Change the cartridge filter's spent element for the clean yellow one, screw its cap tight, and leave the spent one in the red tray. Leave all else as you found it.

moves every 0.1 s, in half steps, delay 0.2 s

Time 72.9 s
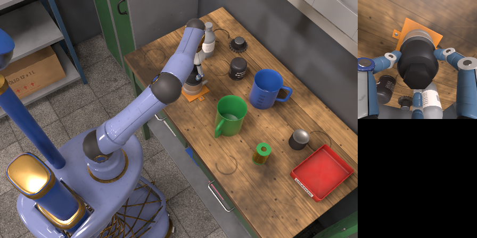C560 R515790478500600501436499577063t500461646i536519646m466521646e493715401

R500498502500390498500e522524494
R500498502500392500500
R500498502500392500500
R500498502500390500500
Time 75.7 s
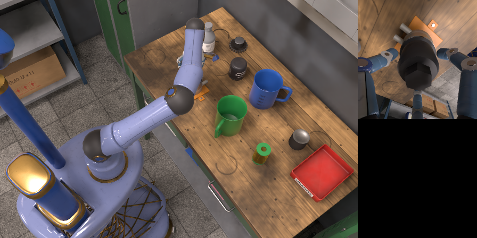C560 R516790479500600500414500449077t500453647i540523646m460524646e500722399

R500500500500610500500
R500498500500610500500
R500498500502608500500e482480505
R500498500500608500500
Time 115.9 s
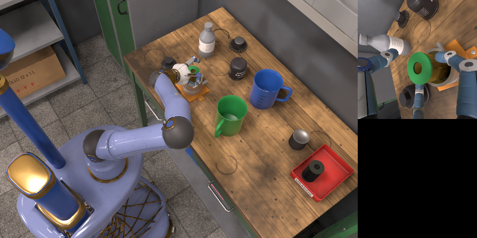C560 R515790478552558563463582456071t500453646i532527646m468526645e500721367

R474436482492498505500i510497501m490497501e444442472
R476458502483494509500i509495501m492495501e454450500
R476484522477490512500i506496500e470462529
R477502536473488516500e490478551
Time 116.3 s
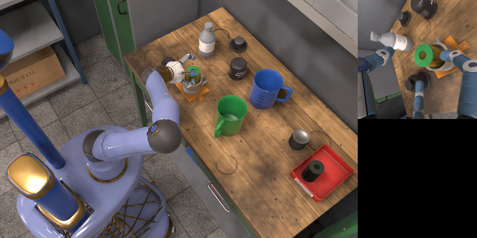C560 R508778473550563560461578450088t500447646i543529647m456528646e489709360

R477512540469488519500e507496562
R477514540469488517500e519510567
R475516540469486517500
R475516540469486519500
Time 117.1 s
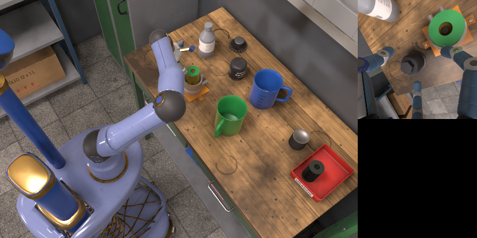C560 R497784488522591534458540418090t500447646i546527646m454527647e494712385

R477518540469488515500
R475518542469488515500
R479516538473490514500
R484512527481492512500
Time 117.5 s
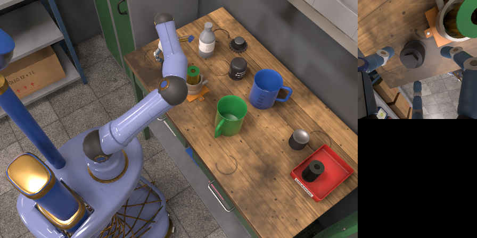C560 R491788498506599510465512407090t500447646i546527646m454527647e496722410

R489506515489494507500
hold
hold
R500500500
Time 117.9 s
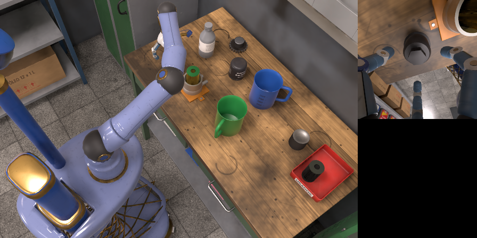C560 R489790501499600500469500405090t500447646i546527646m454527647e494727420

hold
R500506500t500505500i496497500m504498500
R500514500t500510500i488493499m512493499
R500528500t500502500i498499500m501499500e508516503
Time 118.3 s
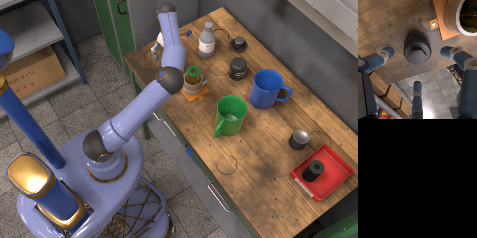C560 R489790501500600500469500405090t500447646i546527646m454526647e494727420

R500544500t500506499i493496499m507496499e512524503
R500554500t500498500i503502500m497501500
R500556500m498501500
R500548500i503502501
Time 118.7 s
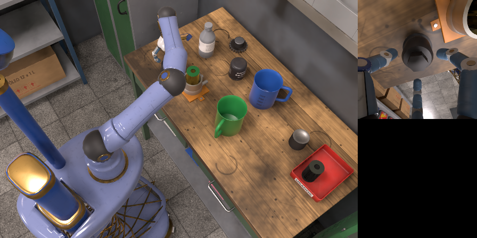C560 R489799501500600500469500405073t500454646i539522646m462522646e496732420

R500536500500500500500
R500522500
hold
hold
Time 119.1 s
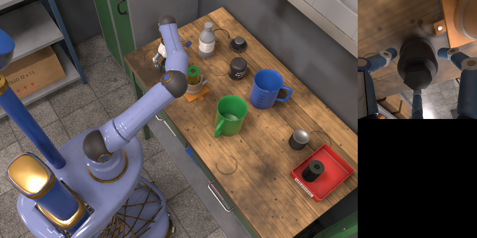C560 R489808502500600500469500405080t500452646i542524647m459524646e497735421

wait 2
Rt500503500i498499500m502499500
Rt500508500i493496500m507496500
Rt500512500i490494500m510494500
Rt500504499i494497499m506497499
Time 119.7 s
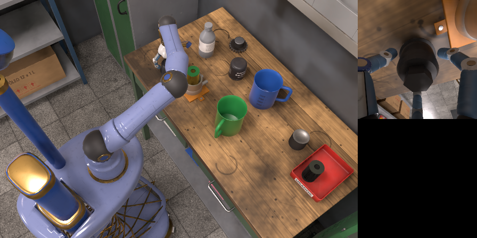C560 R489808502500600500469500405075t500455646i540523647m460523647e497735421

Rt500514496i481489494m520489494
Rt500528490i465480483m536480483
R500496500t500536485i457475475m543475475
R500480500i458476476m542475476
R500458500t500534486
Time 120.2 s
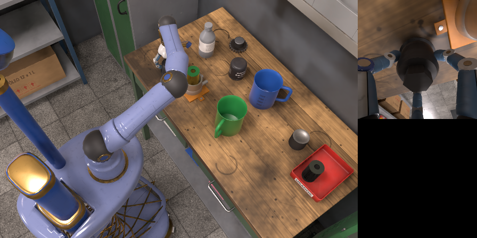C560 R489808502500600500469500405064t500460646i535520646m465520646e497735421

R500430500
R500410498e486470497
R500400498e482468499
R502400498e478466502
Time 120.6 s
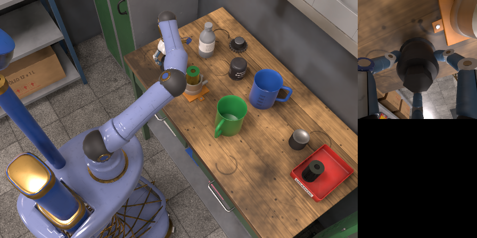C560 R489797502500600500469500405063t500461645i535520646m465521646e495729420

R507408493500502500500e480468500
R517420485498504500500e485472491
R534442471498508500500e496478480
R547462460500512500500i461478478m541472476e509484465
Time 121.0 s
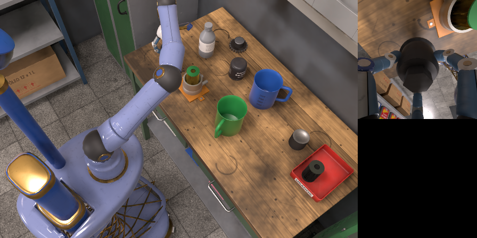C560 R490776500500600501468500405063t500461645i535520646m465521646e491722419

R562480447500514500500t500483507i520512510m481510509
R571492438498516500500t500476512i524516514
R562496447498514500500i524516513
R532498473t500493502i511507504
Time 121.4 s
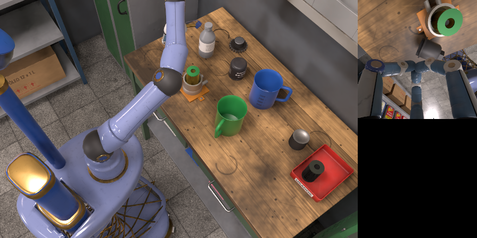C560 R501769491500600501460500409018t500478642i513506639m487506639e494719409

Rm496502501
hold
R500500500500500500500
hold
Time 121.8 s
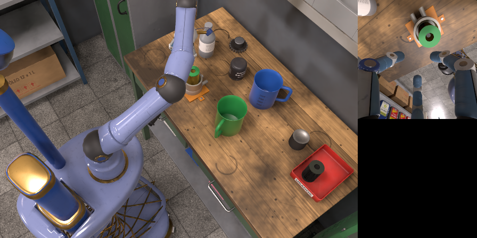C560 R507769486500600500455500410053t500465647i530517647m470518646e495719406

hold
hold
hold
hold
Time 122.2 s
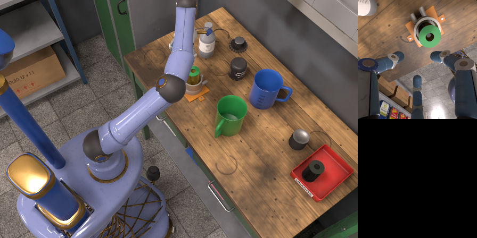C560 R507769486499600500455500410054t500465647i530517647m469518646e495719406

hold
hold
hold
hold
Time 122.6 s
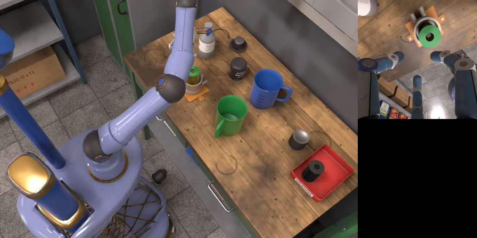C560 R507769486499600500455500410054t500465647i530517647m469518646e495719406

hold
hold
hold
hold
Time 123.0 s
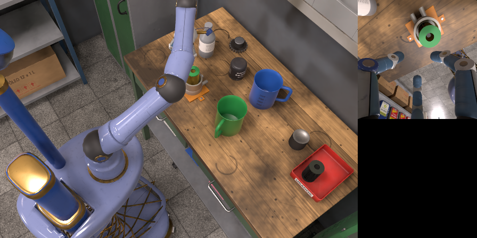C560 R507769486499600500455500410054t500465647i530517647m469518646e495719406

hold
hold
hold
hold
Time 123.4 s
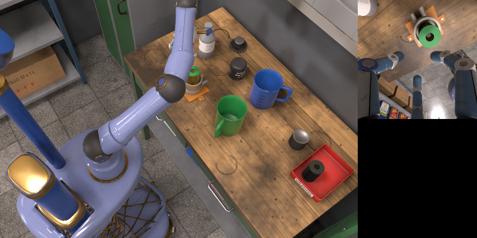C560 R507769486499600500455500410054t500465647i530517647m469518646e495719406

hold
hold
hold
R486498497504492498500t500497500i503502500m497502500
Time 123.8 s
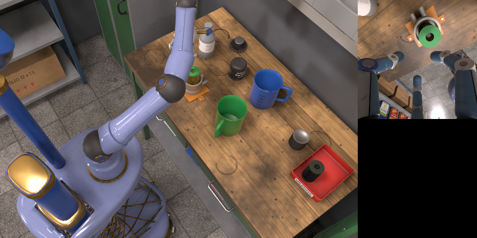C560 R507769486499600500455500410054t500465647i530517647m469518646e495719406

R467498493506484496500t500491500i508505500m492504500
R447498490509476493500t500486500i512507500m488507500
R433498489511470493500t500483500i515509500m485509500
R427496488513466491500t500482500i516509500m484509500
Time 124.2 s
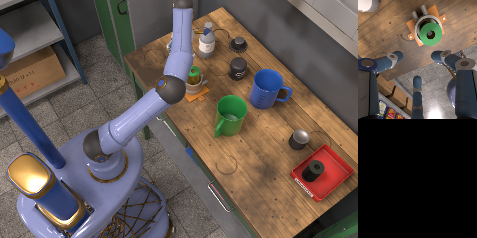C560 R502769485502600503463504407065t500459647i535520647m465520646e494716401

R427496486513464491500t500486500i513508500m487508500
R427498486513464493500e499488462
R427496488513466493500e501494466
R429496488513466493500
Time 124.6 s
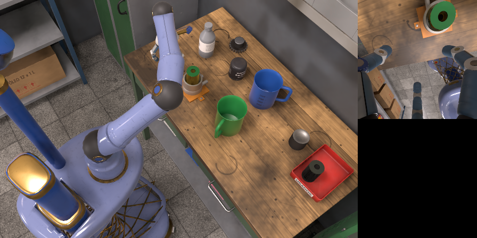C560 R489768483507599512484513402102t500440647i551529647m449529647e492711394

R427498488513464493500
R427498488513464493500
R427498488513466491500
R427498486513466491500
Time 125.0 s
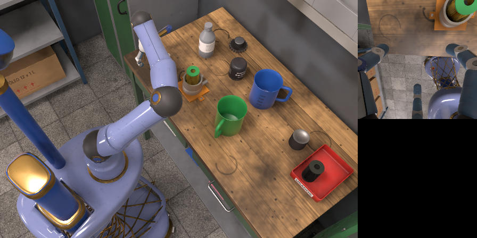C560 R471768481509596526515525404109t500437647i554532647m446532647e492709386

R429498488513466493500
R429498488513464493500
R427498488513464493500
R427498488511466493500
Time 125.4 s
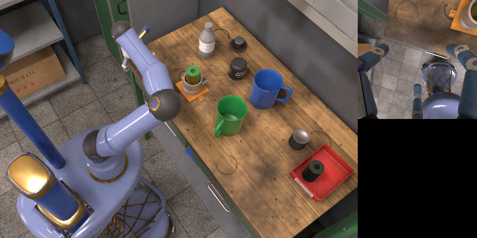C560 R455767478508592538540532414109t500437647i554532647m446532647e491709384

R429498488511466491500
R429498488513464491500
R429498488513464491500
R429498488513464493500
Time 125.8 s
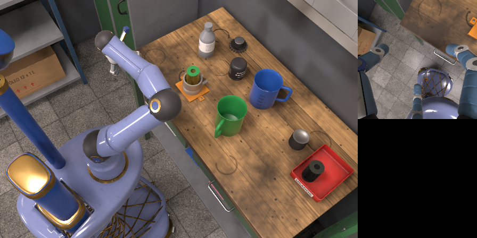C560 R439767476504587548563535431109t500437647i554532647m446532647e491708385

R431498490513466493500
R445498490509474493500
R459498493506480496500
R480500496504488498500
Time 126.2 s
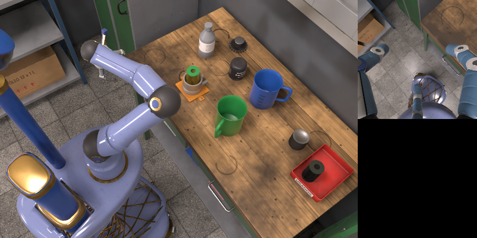C560 R424766474496582557581536453109t500437647i554532647m446532647e490708388

R494500498
R500498500500500502500
hold
R500500500
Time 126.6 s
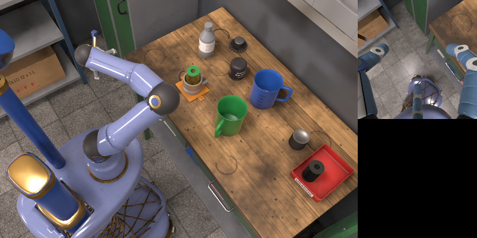C560 R420766473494581558584536460109t500437647i554532647m446532647e490708389

B495501500
R500500500 B486503500
B477506500
B468508500
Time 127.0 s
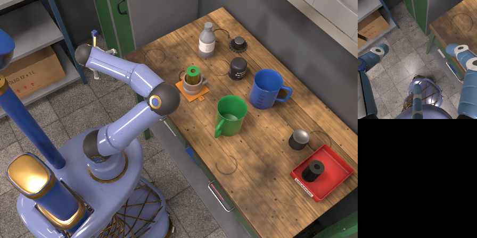C560 R419766472493581558584536459109t500437647i554532647m446532647e488708387

B460509500
B453511500
B446513500
B441514500
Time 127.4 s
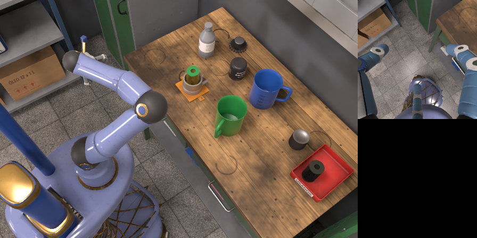C560 R409766465493581558584536459109t500437647i554532647m446532647e479708380

B438515500
B437515500
B437515500
B439515499
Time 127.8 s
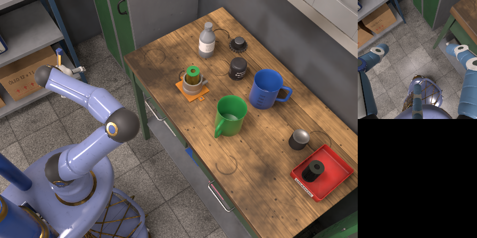C560 R386766447493581558584536459109t500437647i554532647m446532647e453708361

B442514499
B447513500
B453511500
B460509500
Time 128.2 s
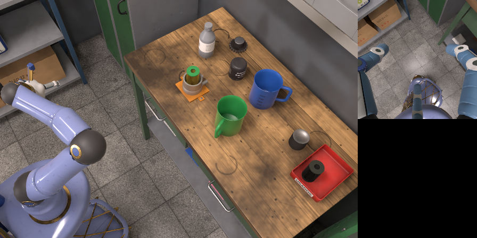C560 R367766433493581558584536459109t500437647i554532647m446532647e437708349

B468508500
B478506500
B488503500
hold
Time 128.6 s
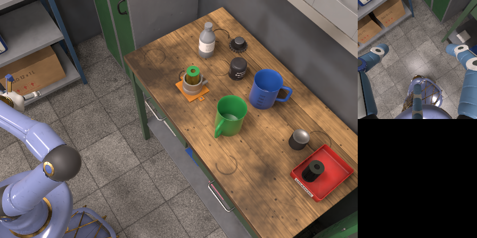C560 R352766421493581558584536459109t500437647i554532647m446532647e421708337

hold
hold
hold
hold
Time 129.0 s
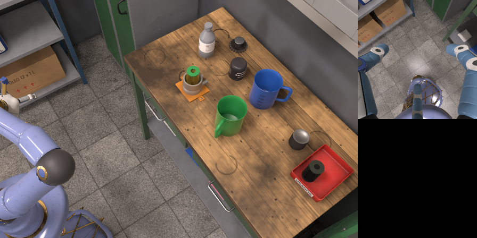C560 R351766420493581558584536459109t500437647i554532647m446532647e420708336

hold
R515514511502506498500
R532530523504512498500
R549546536506520496500
R562558545507526493500
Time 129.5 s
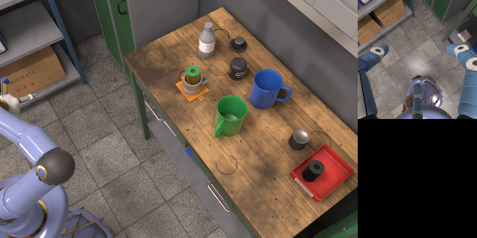C560 R352767421495581559583536458109t500437647i554532647m446532647e420708336

R566564549507528493500
R568566547507528493500
R569568539507528491500
R567568531509528491500e484502553
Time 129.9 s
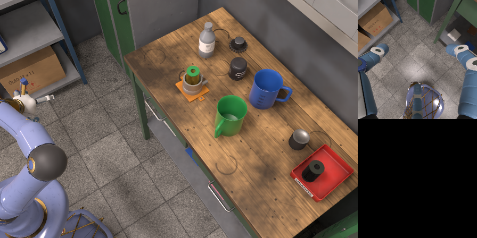C560 R366781432510578562575535444109t500437647i554532647m446532647e413703340

R566570523509528491500e501520560
R566572517509528493500e511534563
R563572509507528493500e517544563
R560574501507530491500e525554564
